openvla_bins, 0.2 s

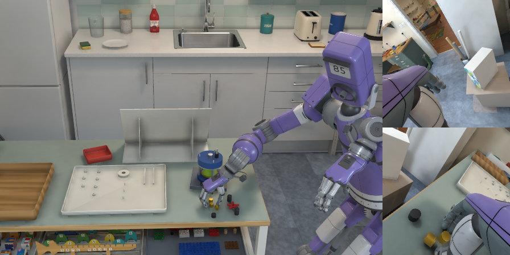R 87 313 1882, -2 88 47, -99 6 -15, 32, tips 15 24 124, 23 71 125, 7 69 125, -10 40 65. L 401 197 1293, -2 88 47, 83 -25 50, 96, tips 15 12 123, 21 -106 124, 4 -106 125, -13 -107 122. Base. Camera 1169, 2 -88 -47

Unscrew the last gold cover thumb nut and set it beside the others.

128 123 125 128 125 126 43 128 131 127 128 126 127 127 127 127 128 128 128 128 128 128 128 128 128 255 128 128 128 128 128 128 128 128 128 128 128 128 128 128 128
